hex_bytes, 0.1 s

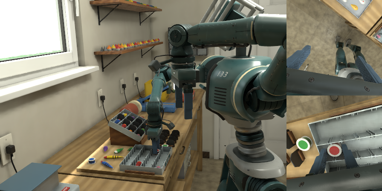R 36 555 1306, 2 99 10, -28 10 -95, 37. L 105 227 816, 0 100 0, -9 0 100, 110. Base. Camera 603, -1 22 98, 100 5 0

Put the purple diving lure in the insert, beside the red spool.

8017F77F78D6800800A99800800800800800800000800800800
